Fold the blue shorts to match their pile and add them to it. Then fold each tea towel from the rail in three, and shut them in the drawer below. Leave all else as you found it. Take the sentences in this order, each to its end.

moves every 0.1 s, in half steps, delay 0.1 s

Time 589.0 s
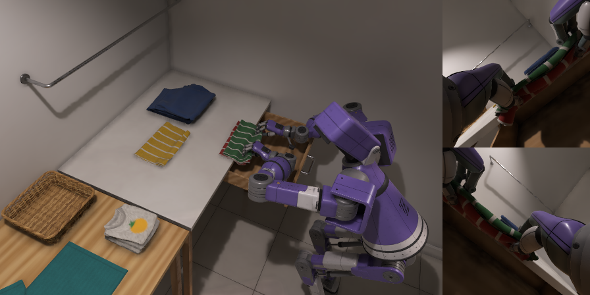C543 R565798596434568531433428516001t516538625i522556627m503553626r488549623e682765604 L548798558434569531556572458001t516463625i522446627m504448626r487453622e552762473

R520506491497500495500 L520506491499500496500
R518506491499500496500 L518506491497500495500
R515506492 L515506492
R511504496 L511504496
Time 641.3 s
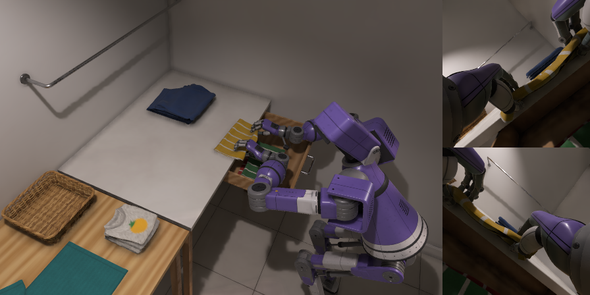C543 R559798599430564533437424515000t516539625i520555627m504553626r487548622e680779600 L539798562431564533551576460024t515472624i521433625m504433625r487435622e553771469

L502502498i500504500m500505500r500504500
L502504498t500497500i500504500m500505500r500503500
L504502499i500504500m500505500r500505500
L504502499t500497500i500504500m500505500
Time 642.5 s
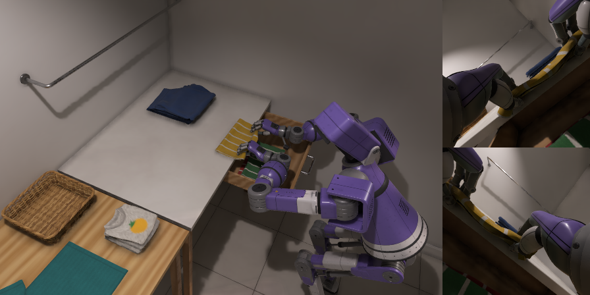C543 R559798599430564533437424515000t516539625i520555627m504553626r487548622e680779600 L541798561431564533552576461002t515465625i521447626m504449627r487452621e553772469

Lt502479492i498512495m500508496
Lt504466485i498520491m501512494
Lt505460480i498523489m502514493
hold
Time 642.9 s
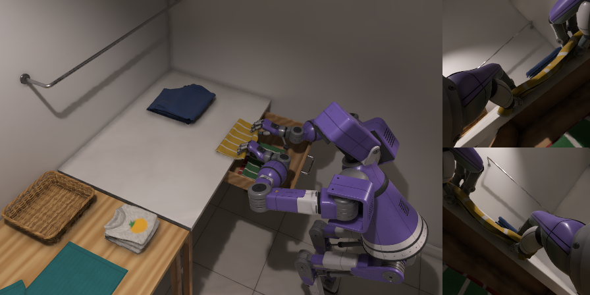C543 R559798599430564533437424515000t516539625i520555627m504553626r487548622e680779600 L541798561431564533552576461000t514463625i520449626m503449626r487453622e553772469

hold
hold
Li497524488
hold
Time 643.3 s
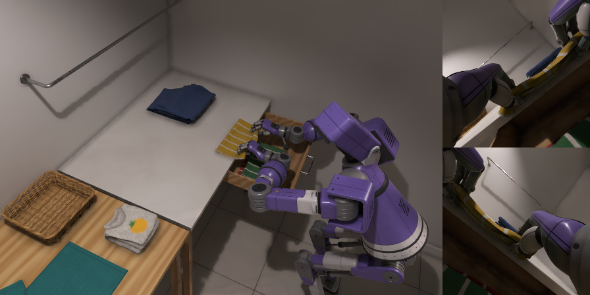C543 R559798599430564533437424515000t516539625i520555627m504553626r487548622e680779600 L541798561431564533551576461000t515462625i522449626m501449627r487453622e553772469

hold
R502504500 L500506498
R504504499 L503504496
R509504497 L507504495m504515492
R511504494 L511504494
R513504492 L515504492e500498500
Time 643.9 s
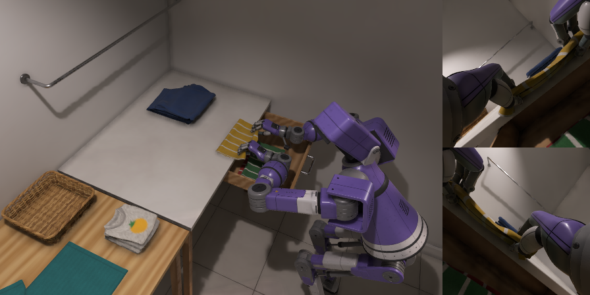C543 R560798598430564533437424515000t516539625i520555627m504553626r487548622e681778600 L542798561430564533552576461000t515462625i522449626m502449627r487453622e553772469

R515502492 L515504492
R517498493500500498500 L517500493
R520500491 L520502491
R520502491 L520500491
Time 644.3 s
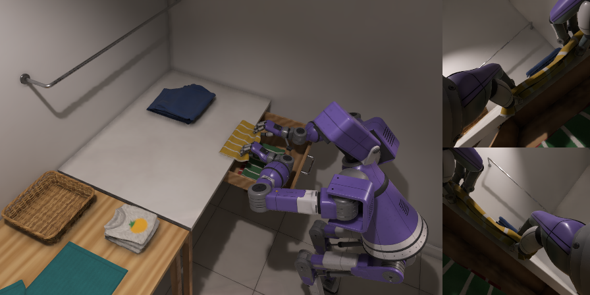C543 R563798597431564533437424515000t515539625i520554627m504553626r488548622e683777600 L545798559431564533552576460000t515462625i522449626m504449627r487453622e553772469

R520500491 L518500491
R518500491 L518500491
R518500491498500500500 L518500491
R517500493e514484504 L519500493498502498500e499498504
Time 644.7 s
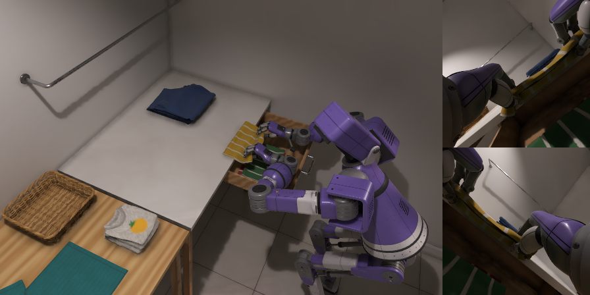C543 R567798594431565533436424515000t515539625i520554627m504553626r488548622e688776600 L550798557431564533552576460000t515462625i522449626m504449627r487453622e554774469

R520500491498500498500 L519502493e499498504
R520502491 L519502493498500498500e501502504
R518504491498498498500 L518502491e504504503
R517506493 L518504491
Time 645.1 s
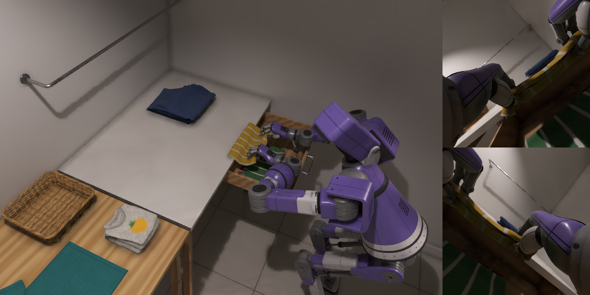C543 R571799592432566532435425516000t515539625i520554627m504553626r488548622e690773600 L554799555432566532553575459000t515462625i522449626m504449627r487453622e554774470

R515506492500500498500 L515506492498500498500
R513504492 L515506494
R511504494498500498500 L513504496500500498500
R509504497498500498500 L509502495
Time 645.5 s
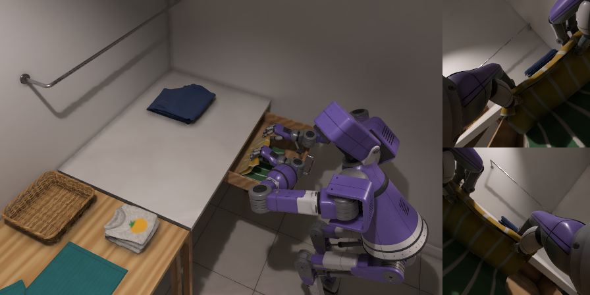C543 R575800591433566532434426516000t515539625i520554627m504553626r488547622e692772600 L557800554433567532554574459000t515462625i522449626m504449627r487453622e555776470

R507502497 L505502497
R504502499 L502502498
hold
hold
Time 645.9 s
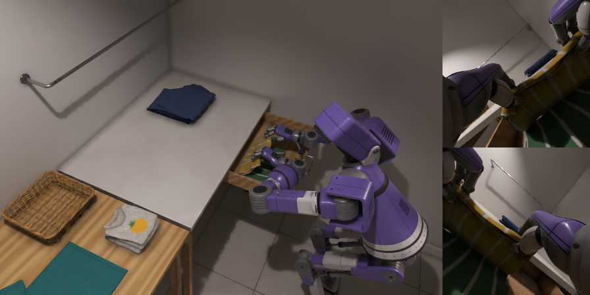C543 R576800590433567532434427516000t515539625i520554627m504553626r488547622e693771600 L558800553433567532554574459000t515462625i522449626m504449627r487453622e555776470

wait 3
R502500500500500498500 L502500498498500498500
R502502498498500498500 L504502499
R505504497499500496500 L505506497499500496500
R507508495499500496500 L507508497497500495500
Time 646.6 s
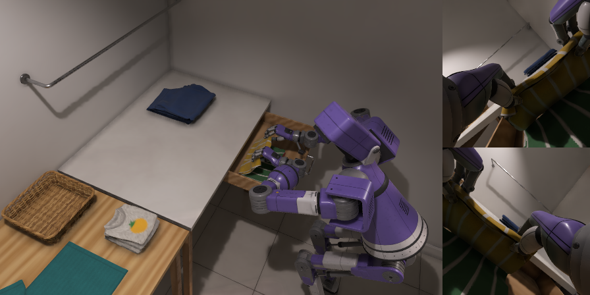C543 R576800590434568531433427516000t515539625i520554627m504553626r488547622e693771600 L559800553434568532555573459000t515462625i522449626m504449627r487453622e555776470

R509510495497500493500 L509508495497500493500
R511510496495500493500 L511510496497500493500
R511510496497500493500 L511512494495500491500
R513514494497500491500 L513514494495500491500e501502504
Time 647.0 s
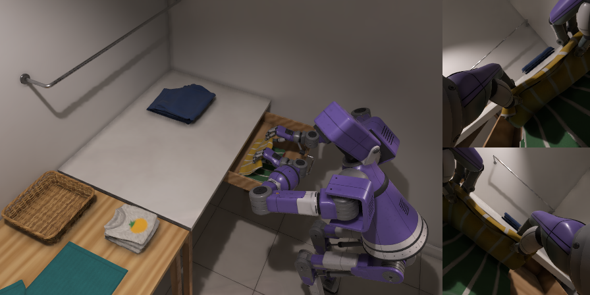C543 R578803589437572530430431518000t515539625i520554627m504553626r488547622e694770600 L561803552437572530558569457000t515462625i522449626m504449627r487453622e556778470

R513516494495500491500 L513514494495500491500
R511514496495500491500 L511514496495500491500
R511514494496500489500 L511516496496500489500
R511516494496500489500 L511516496496500489500
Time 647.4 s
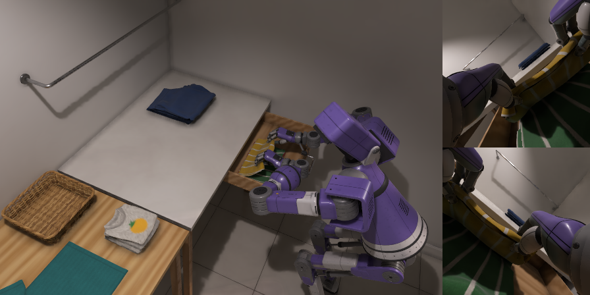C543 R581806588441576528426436520000t515539625i520554627m504553626r488547622e695769600 L563806551441576528562564455000t515462625i522449626m504449627r487453622e556779470

R511516496495500491500 L511516494495500491500
R511516496495500491500 L511516494495500491500
R511516496496500489500 L511516496495500491500
R511516496496500489500 L511516496496500489500
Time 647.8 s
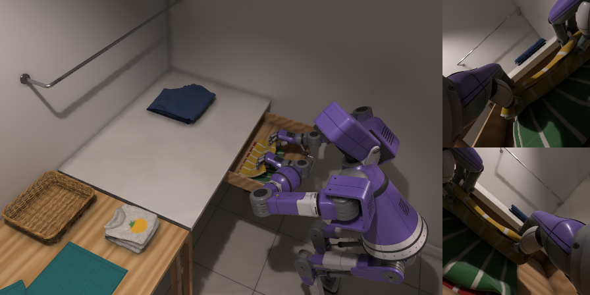C543 R583809587447581525422441522000t515539625i520554627m504553626r488547622e696768600 L566809549447581525566558453000t515462625i522449626m504449627r487453622e557781470

R511514496496500489500 L511514496494500489500
R509514495494500489500 L509514495494500489500
R507512495496500489500 L507512497496500489500
R507512497495500491500 L507512497496500489500
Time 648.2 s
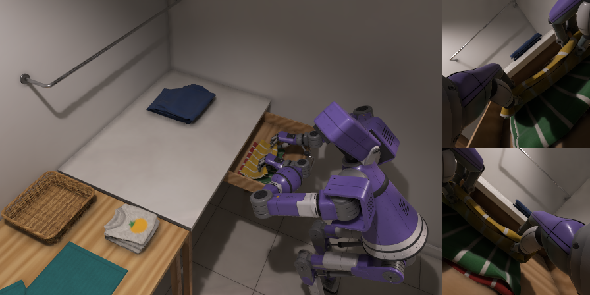C543 R586813586454586522417450524000t515539625i520554627m504553626r488547622e696767601 L568813548454586521571550450000t515462625i522449626m504449627r487453622e558783469

R507510497495500491500 L507510497495500491500
R506508499497500491500 L505508497497500493500e500498500
R504506499497500493500 L504508499497500495500
R502504498 L502504498499500496500
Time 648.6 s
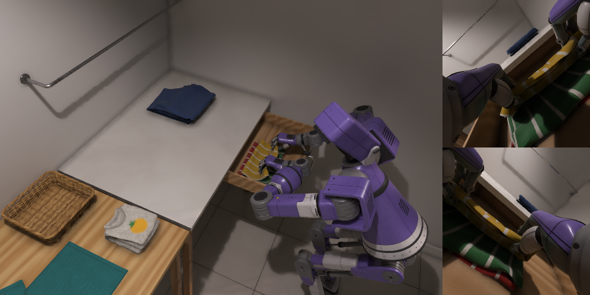C543 R587815585460589520414456525000t515539625i520554627m504553626r488547622e695767601 L570815547459589519574544449000t515462625i522449626m504449627r487453622e558783469

hold
hold
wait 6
R498502500 L498502502
R496504501
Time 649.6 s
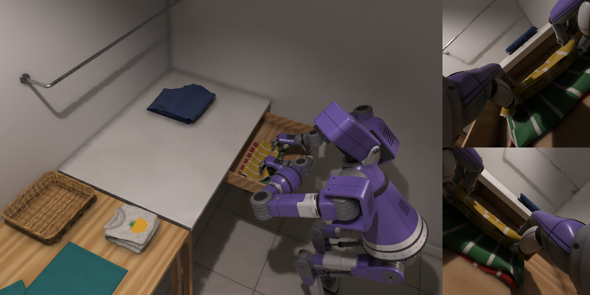C543 R588815585460590519414456525000t515539625i520554627m504553626r488547622e695767601 L570816547461590519575543449000t515462625i522449626m504449627r487453622e558783468

R493504503 L493504503
R493504503 L491504503
R491504505 L491504505
R491504505 L493504505
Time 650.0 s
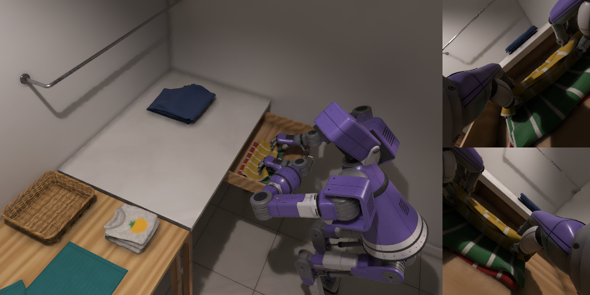C543 R587816585460590519414456525000t515539625i520554627m504553626r488547622e695768601 L569816548461590519575543449000t515462625i522449626m504449627r487453622e558783468

R491502505 L491504505
R491504503 L491504505
R493504503 L493502503
R495502503 L496502501
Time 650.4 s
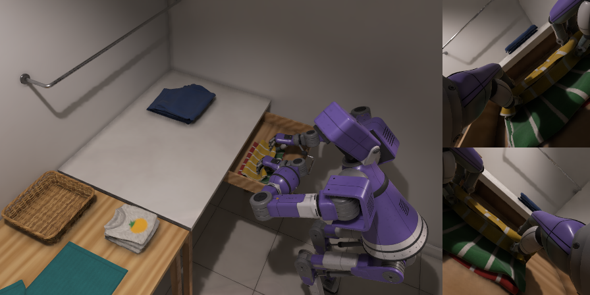C543 R585817586460590519414456525000t515539625i520554627m504553626r488547622e693769601 L567817549461590519575543449000t515462625i522449626m504449627r487453622e558783468

hold
hold
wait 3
R502500498498500498500 L504500501
R507500497 L507498497
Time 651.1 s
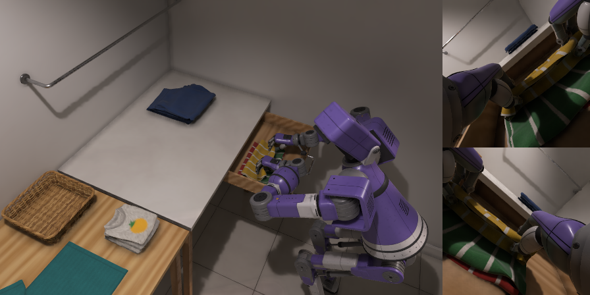C543 R584817586460590519414456526000t515539625i520554627m504553626r488547622e693769601 L566817549461590519575543449000t515462625i522449626m504449627r487453622e558784467

R509500495 L509498497
R509498495 L509498495498498500500
R509498497498500498500 L509498495
R509498497 L509498497
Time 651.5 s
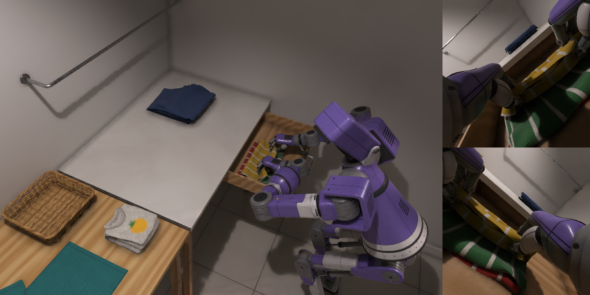C543 R586817586461590518413457526000t515539625i520554627m504553626r488547622e694769601 L568817548461590518575543449000t515462625i522449626m504449627r487453622e558784468

R507498495 L507498497
R507498495 L507498497500500498500
L505500497
R502500500
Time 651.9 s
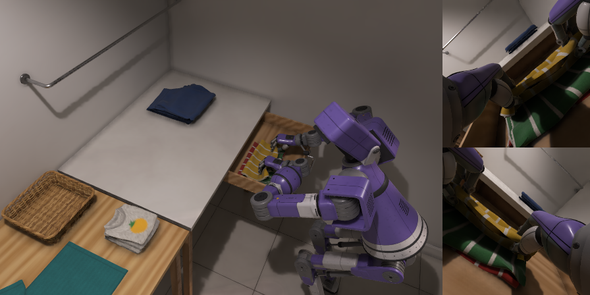C543 R587817585462591518413458526000t515539625i520554626m504553626r488547622e695767601 L570816548461591518575542450000t515462625i522449626m504449627r487453622e558785468

hold
hold
hold
R500498500500500498500 L500498500i497523489
R500498500499500496500t503531486i499481491m501490494r500501500 L502498500498500498500t503470487i497518492m500510494r500498500e495492503
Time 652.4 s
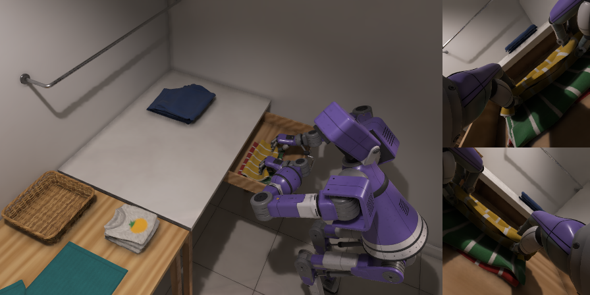C543 R588817585462591518413459526000t515539625i520554627m504553626r488547622e695767601 L570817547462591518575542450000t515462625i522449626m504449627r487453622e558785468

R502498498t501511496i500495497m500500498r500508500 L502496500t501489495i499503497m500499497r500492500
R502498498498500498500t499502499i500499499m500500499r500506500 L502496500498500498500t500497499i499496500m500497498r500493500
R502498500498500498500t499494500i499505499m500505499r500510500 L500498498499500496500t499505500i499492499m501491499r501492500
R500498500499500496500t499497500i500501499m500502499r500503500 L500498498499502496500t499503501i499496499m501495500r500496500
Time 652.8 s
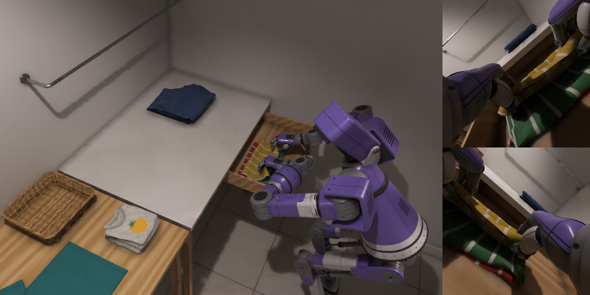C543 R588816584464592517412461526001t516539625i521555626m504555626r488554622e695767601 L570816547463591517576540449000t515460624i521445626m504446625r487446621e558783469

R500498500t499492499i499507498m500507499r500507500 L500498500498502498500t500508500i499493499m501492500r500492500
R502498498498500498500t500498500i500502500m500502500r500502500 L502498500498500498500t500503500i500498500m500498500r500496500
R502496500498500498500t500494500i500507500m500506500r500507500 L502498500498500498500t500507500i500494500m500494500r500492500
Rt500497500i500504501m500503500r500504500 L502498500499500496500t500503500i500498500m500498500r500497500
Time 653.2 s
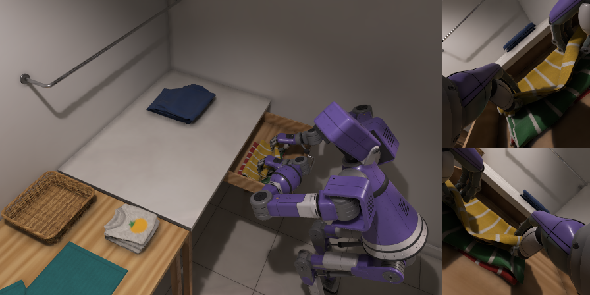C543 R588816584466593516411463527013t515533624i521560625m504561625r487560622e695766601 L571816547465592516577538448013t515467624i521439625m504439625r488439621e558783468

R500498500500500498500t500492500i500508500m500508500r500509500 L500496500t500508500i500493500m500493500r500492500
R502498498499500496500t500498500i500502500m500502500r500502500 L500498498498500498500t500502500i500498500m500498500r500498500
Rt500494500i500506500m500506500r500506500 L502498498498500498500t500507500i500493500m500493500r500493500
R504496499498500498500t500498500i500502500m500502500r500502500 L504496499499500496500t500502500i500498500m500498500r500498500
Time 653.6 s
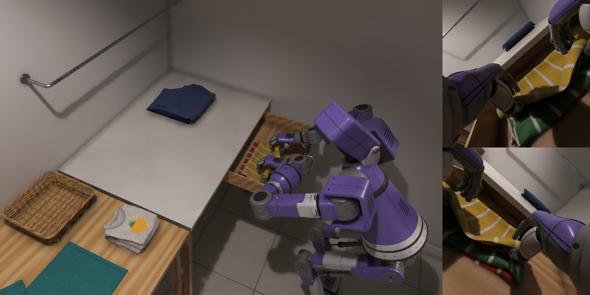C543 R589815584468594515410465527026t515527624i521567625m504567625r487567622e694766601 L571815547468593515578535448026t515474624i521433625m504432625r487432621e557783468

R506496499499500496500t500493500i500507500m500507500r500507500 L504496499t500507500i500493500m500493500r500493500
R504496499t500498500i500502500m500502500r500502500 L505496497498500498500t500502500i500498500m500498500r500498500
R505496497498500498500t500493500i500506500m500506500r500506500 L505496497498500498500t500507500i500493500m500493500r500493500
R505496497499500496500t500498500i500502500m500502500r500502500 L506496499499500496500t500502500i500498500m500498500r500498500
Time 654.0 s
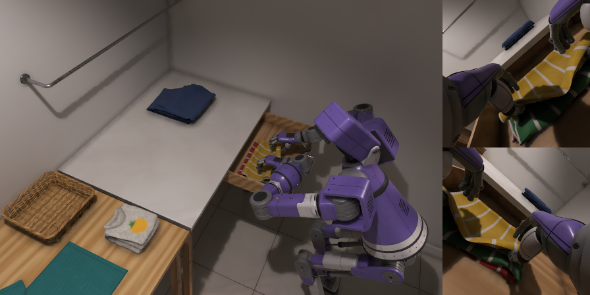C543 R590814584470594514410467527036t515521624i521573625m504573625r487573622e695765601 L572814546470594514578533447037t515479624i521427625m504427625r487426621e557783468

R504496499499500496500t500493500i500507500m500507500r500507500 L504496499499500496500t500507500i500493500m500493500r500494500
R504496499498500498500t501498500i500502500m500502500r500502500 L505496497t500502500i500498500m500498500r500499500
R504496499498500498500t501493500i500506500m500506500r500506500 L505496497498500498500t501507500i500493500m500494500r500493500
R505496497498500498500t500498500i500501500m500502500r500502500 L504496499498500498500t501502500i500498500m500499500r500498500
